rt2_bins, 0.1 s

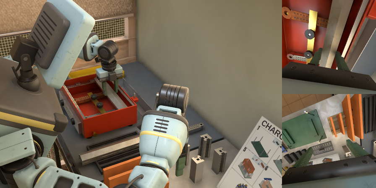R 477 -319 242, 0 0 -100, 0 100 0, 110. L 493 330 102, 1 0 -100, 100 9 1, 44. Base. Camera 107 -1007 943, 32 79 -53, 93 -37 0

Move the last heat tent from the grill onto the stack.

0 128 128 128 128 128 128 0 128 128 135 128 128 128 177 128 128 128
